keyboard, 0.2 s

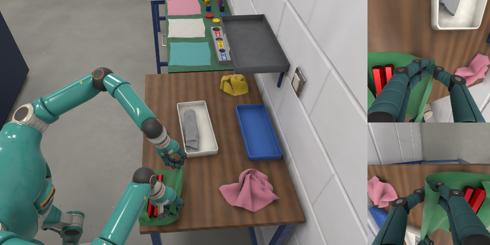R -37 976 472, 38 93 2, -92 38 -6, 0, tips 0 -7 146, 12 4 147, -12 5 148. L -28 969 669, 37 93 2, 93 -38 5, 0, tips 0 7 147, 12 -5 148, -12 -5 148. Base. Camera 1045, -1 74 68, 100 1 0

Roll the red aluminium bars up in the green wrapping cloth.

R> d7 f10 i1 l2 L> d9 f12 l2
